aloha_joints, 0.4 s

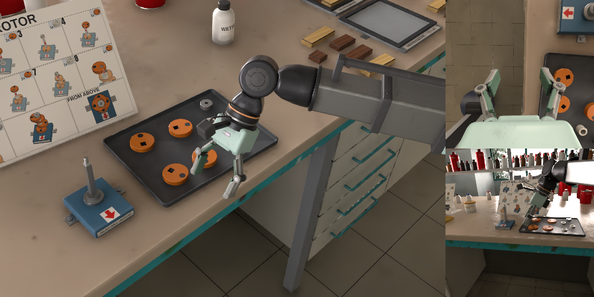R joints 57 94 91 91 25 -79 118, 507 -539 1005, 49 1 -87, 5 -100 2, 76. Torso joints 669. Base. Camera 994 -50 1746, -53 -50 -69, -72 70 4
[1.003, 1.640, 0.091, 0.091, 0.439, -1.372, 2.059, 0.79, 0.669, 0.000, 0.000, 0.000]

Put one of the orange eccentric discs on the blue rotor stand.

[1.111, 1.618, 0.102, 0.102, 0.529, -1.201, 2.176, 0.79, 0.669, 0.000, 0.000, 0.000]
